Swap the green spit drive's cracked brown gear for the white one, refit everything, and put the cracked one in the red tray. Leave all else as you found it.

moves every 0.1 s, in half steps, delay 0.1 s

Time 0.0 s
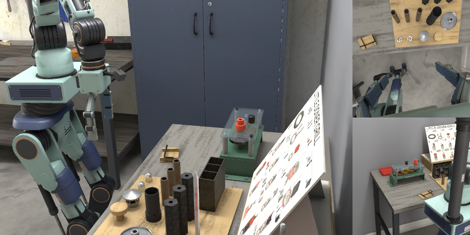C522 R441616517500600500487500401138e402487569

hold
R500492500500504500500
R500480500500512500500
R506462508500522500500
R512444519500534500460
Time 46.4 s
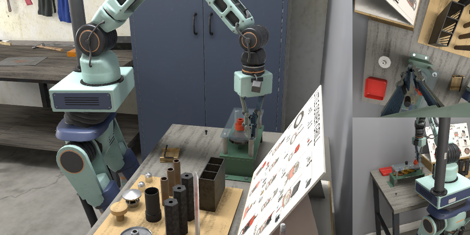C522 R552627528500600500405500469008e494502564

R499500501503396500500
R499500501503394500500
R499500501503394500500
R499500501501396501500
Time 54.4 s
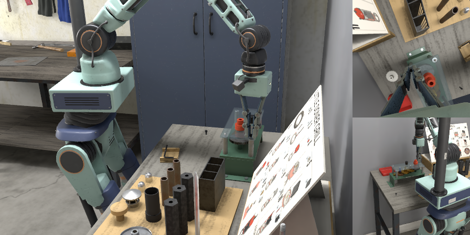C522 R552627528500600500405500532008e497503570

R500500503503392500500
R500500503503394500500
R500500503503394500500
R500500503503394500500
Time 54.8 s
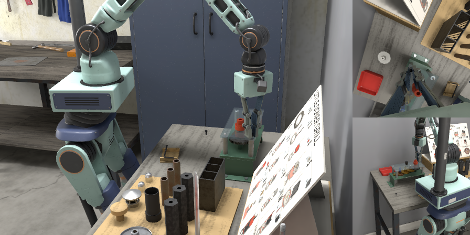C522 R552627528500600500412500453008e494502563

R499500501503394500500
R499498501501394499500
R499498501501394499500
R499498501501394501500
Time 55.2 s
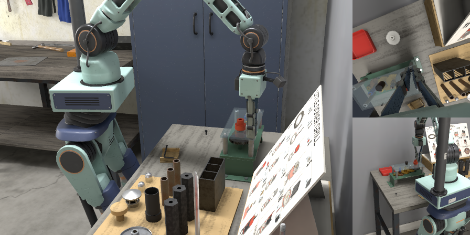C522 R552627528500600500473500404008e490501557

R499498501501392501500
R499498501501392499500
R499498501501394499500
R499498501501394501500
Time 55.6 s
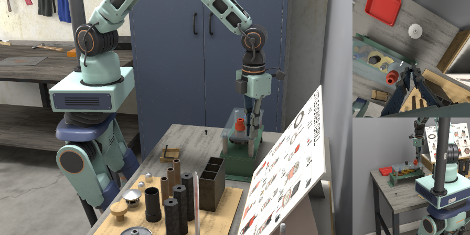C522 R552627528500600500551500414008e487502550

R500498500501394501500
R500498500501394499500
R500498500501394499500
R500498500501394499500
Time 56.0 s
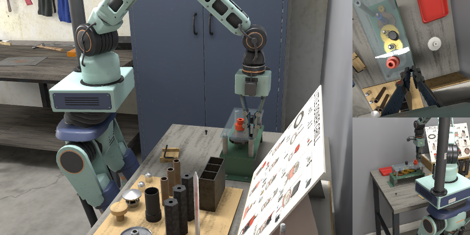C522 R552627528500600500597500477008e484503543

R500498500501392499500
R500498500501394499500
R500498500501394499500
R500498500500400500500
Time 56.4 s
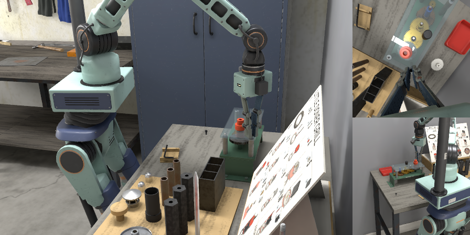C522 R551627528500600500584500554008e481506536

R503498500500438500500
R503498500501478499511
hold
hold
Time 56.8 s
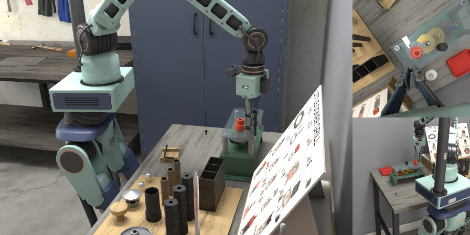C522 R552627528500600500557500582012e479508532

hold
R497500500500508500500
R497500500500546500500
R500500500500586503500
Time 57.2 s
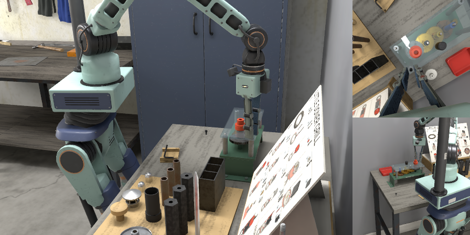C522 R552627528501600500563500578019e479507532

R500500500500604503500
R500502500500606500500
R499500501500606500500
R499500501499608501500
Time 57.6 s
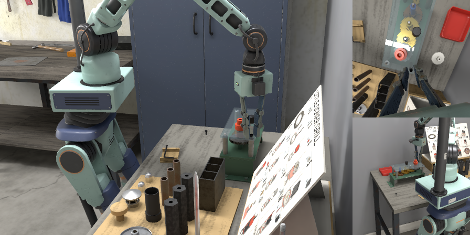C522 R552627528500600500599500513019e482505538

R500500500499608501500
R500500500500608500500
R500500500500606500500
R500500500499606501500
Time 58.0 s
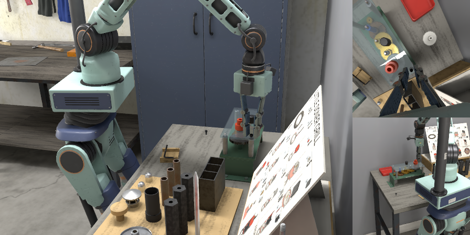C522 R551627528500600500577500436019e485502545

R500500500499606501500
R500500500500606500500
R500500500500608500500
R500500500499608501500
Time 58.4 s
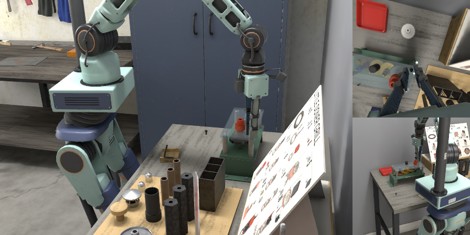C522 R552627528500600500508500400019e488501552

R500500500499606501500
R500500500500606500500
R500500500500606500500
R500500500500606500500
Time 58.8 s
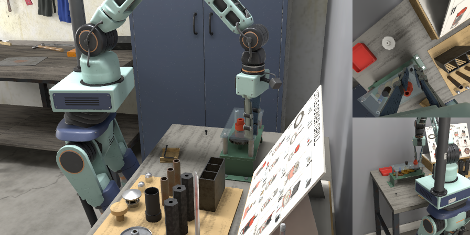C522 R552627528500600500433500425019e492501559

R500500500499606501500
R499502499499606501500
R500500500500608500500
R500500500500608500500
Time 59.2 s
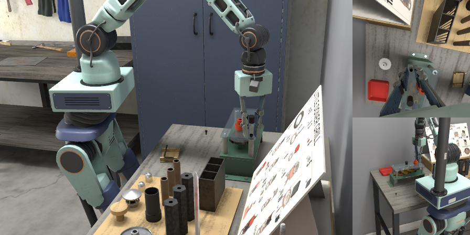C522 R552627528500600500400500497019e495502566

R500500500499606501500
R500502500499606501500
R500500500500606500500
R497500500500606500500
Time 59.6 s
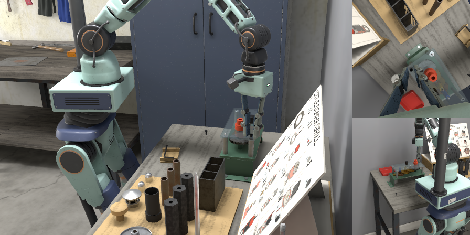C522 R552627528500600500429500570019e498504573

R500500500499606501500e512510525
R501500501499606501500
R500502500500606500500
R500502500500606500500
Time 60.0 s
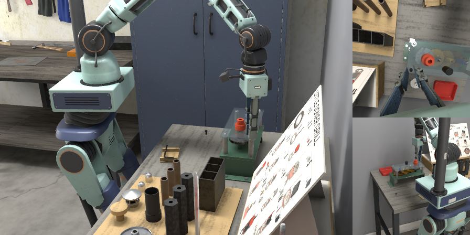C522 R552627528500600501501499600019e501507579

R499500499499608501500
R500500500499598501500
R500500500500562500500
R500500500500522500500
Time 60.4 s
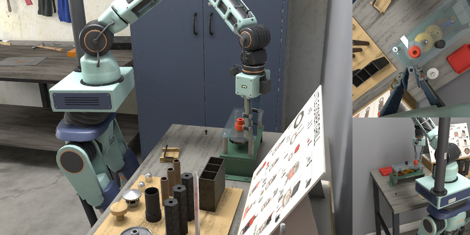C522 R552627528500600501569500573019e505511585

hold
hold
R500500500500498500480
R500500500
hold
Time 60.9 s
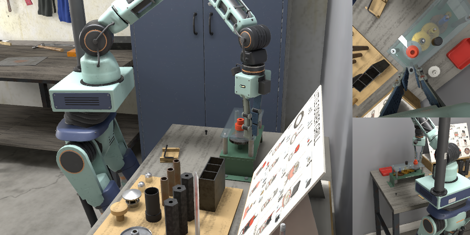C522 R552627528500600501571500570018e505511586

hold
hold
hold
hold
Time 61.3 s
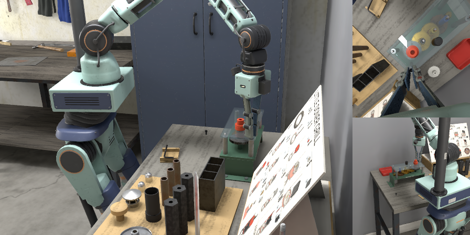C522 R552627528500600501571500570008e505511586

hold
R500500500500456500500
R500500500500410500500
R500500500500394500500
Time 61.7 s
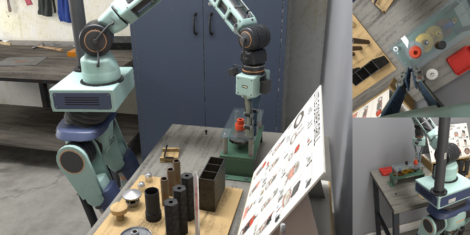C522 R552627528500600500553500584008e504511585

R500500500501394499500
R500500500501392499500
R500500500501392499500
R500500500501394499500
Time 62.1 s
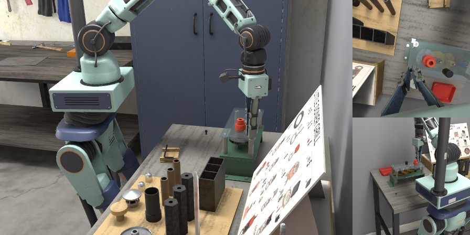C522 R552627528500600500476500597008e501506578

R500500500501394499500
R501500501501394501500
R500500503501394501500
R500500503501394499500
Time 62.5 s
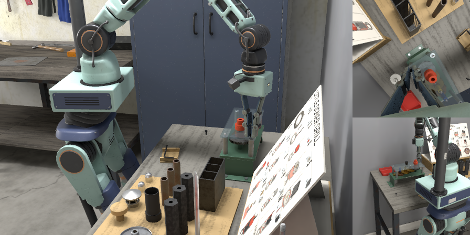C522 R552627528499600499413500550008e498504572

R499500501503394500500
R499500501503394500500
R499500501503394500500
R500500503503392500500
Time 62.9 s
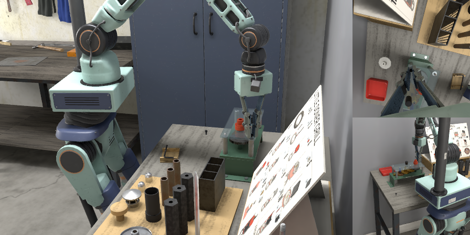C522 R552627528500600500404500472008e494502565

R500500503501394501500
R499500501500392500500
R499500501503394500500
R499500501503394500500
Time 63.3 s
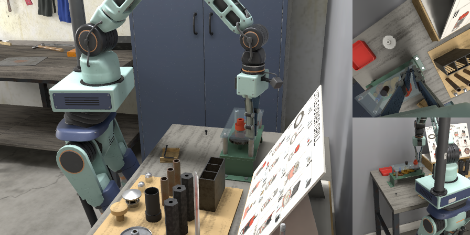C522 R552627528500600499454500411008e491501558

R499500501501394501500
R499498501500392500500
R499498501501392499500
R499498501503394500500
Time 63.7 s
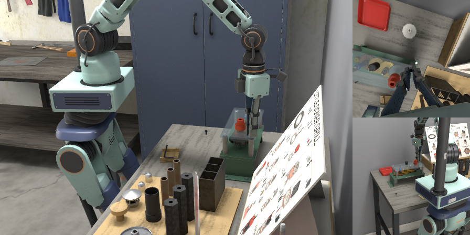C522 R552627528500600499533499406008e488501552

R499498501501394501500
R499498501500394500500
R500498500501394499500
R500498500503392500500
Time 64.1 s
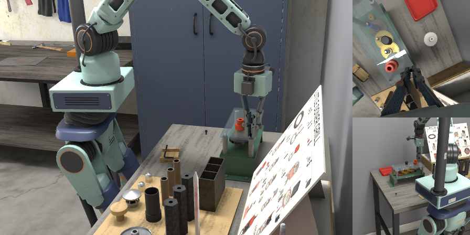C522 R552627528500600499591500458008e485502545

R500498500500394500500
R500498500500394500500
R500498500501394499500
R500498500501394499500
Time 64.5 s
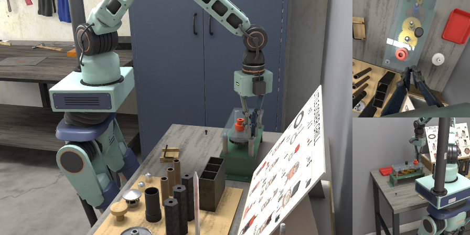C522 R551627528500600500593500537008e482505538

R501498501500402500500
R501498501500438500500
R501498501501478499511
hold
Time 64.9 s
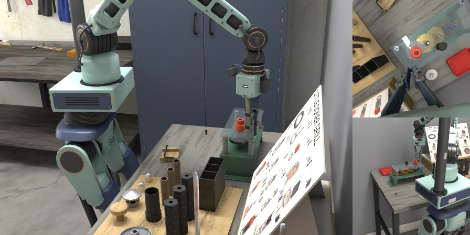C522 R551627528500600499558501582008e479507532

hold
hold
R499500499500508500500
R499500499500544500500
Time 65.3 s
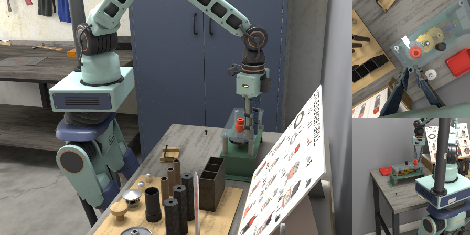C522 R552626528500600500558500581019e479507532

R500500500500584500500
R500502500500604500500
R500502500501608501500
R500500500500606503500
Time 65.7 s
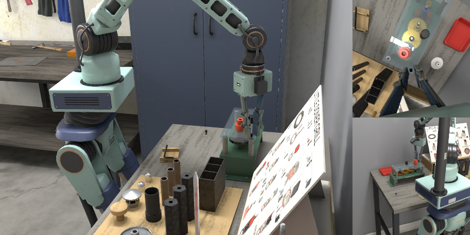C522 R552627528501600500595499532019e481505537

R500498500499606501500
R499500501500606500500
R499500499500606500500
R499500499499606501500
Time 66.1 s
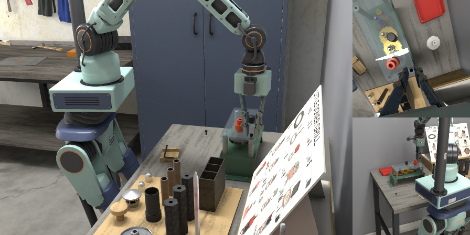C522 R552626528500600500589500454019e484503544

R500500500499606501500
R501500501500606500500
R500500500500606500500
R500500500500606500500
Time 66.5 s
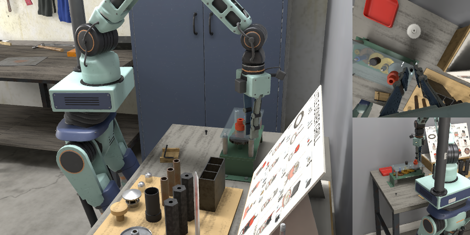C522 R552626528500600500527500404019e487501551

R500500500499606501500
R500500500499608501500
R500500500500606500500
R500502500500604500500
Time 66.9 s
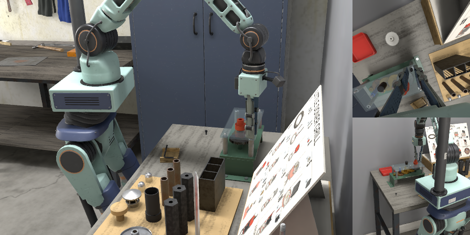C522 R552626528500600500449500414019e491501558

R500502500500606500500
R500500500499608501500
R497498500499608501500
R500500500500606500500
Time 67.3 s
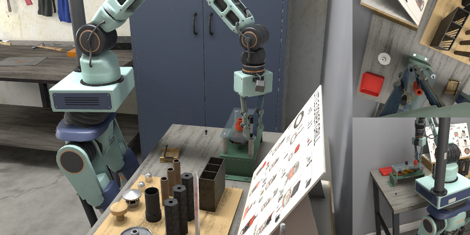C522 R552626528500600500403500477019e494502565

R500502500500606500500
R500500500500606500500
R500500500499606501500
R500500500499606501500
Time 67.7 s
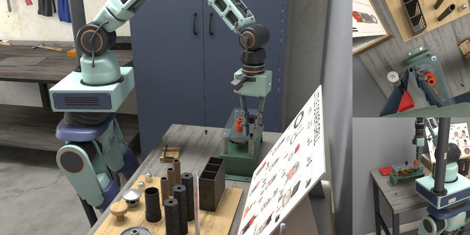C522 R552626528500600500416500555019e497503571

R500500500500606500500
R500500500500606500500
R500500500499606501500
R500502500499606501500
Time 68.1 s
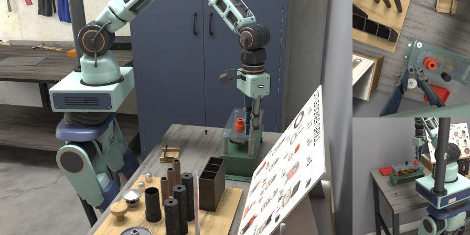C522 R552626528500600501481499598019e501506578

R500502500499606499500
R497500500500606500500
R500500500500600500500
R501500499499562501500
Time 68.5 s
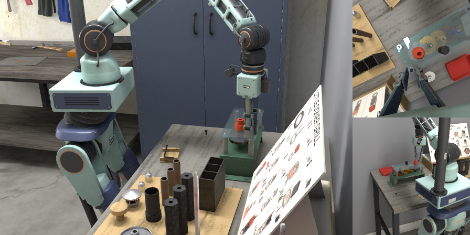C522 R551626528500600501557499582019e504510585

R500500500499522501500
hold
hold
R500500500500498500480
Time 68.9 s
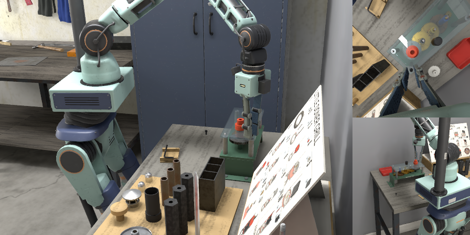C522 R552626528500600500572500570019e505512587

hold
hold
hold
hold
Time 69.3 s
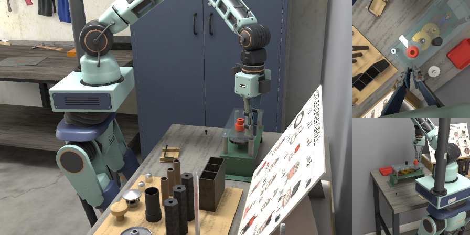C522 R552626528500600500571500570008e505512587

hold
hold
hold
R500500500500456500500
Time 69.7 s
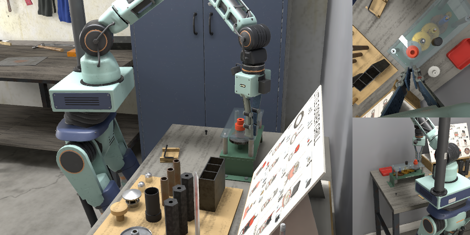C522 R552626528500600500571500570008e505512587

R500500500500412500500
R500500500501394499500
R500500500503394500500
R500500500501394501500
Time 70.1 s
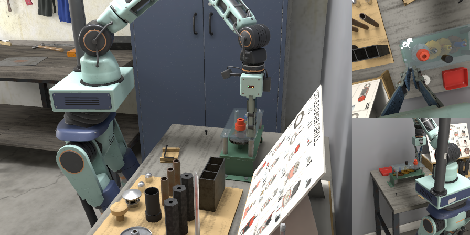C522 R552626528500600500516500599008e503509583

R500500500500394500500
R500500500501394499500
R500500500503394500500
R501500501503394500500
